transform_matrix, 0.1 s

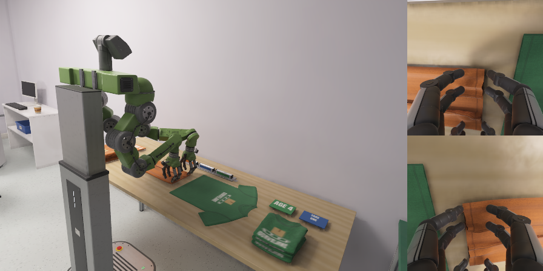R 337 -167 34, -1 10 -99, 2 99 10, 40, tips 18 -28 146, 18 28 146, -18 28 146, -18 -28 147. L 483 -171 35, 0 10 -99, -2 -99 -10, 40, tips 19 28 146, 18 -28 147, -18 -28 147, -18 27 147. Base. Camera -661 -1125 733, 77 57 -29, 60 -79 6
right matrix: -1.000 0.021 -0.006 0.337 0.020 0.995 0.103 -0.167 0.008 0.102 -0.995 0.034; gripper: 0.040; thumb: 0.018 -0.028 0.146; index: 0.018 0.028 0.146; middle: -0.018 0.028 0.146; ring: -0.018 -0.028 0.147
left matrix: 1.000 -0.018 -0.003 0.483 -0.017 -0.995 0.102 -0.171 -0.005 -0.102 -0.995 0.035; gripper: 0.040; thumb: 0.019 0.028 0.146; index: 0.018 -0.028 0.147; middle: -0.018 -0.028 0.147; ring: -0.018 0.027 0.147
base: 0.000 0.000 0.000

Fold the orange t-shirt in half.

right matrix: -1.000 0.021 -0.006 0.338 0.020 0.995 0.103 -0.169 0.008 0.103 -0.995 0.027; thumb: 0.018 -0.029 0.146; middle: -0.018 0.028 0.147
left matrix: 1.000 -0.018 -0.003 0.481 -0.017 -0.995 0.102 -0.171 -0.005 -0.102 -0.995 0.029; ring: -0.018 0.028 0.147
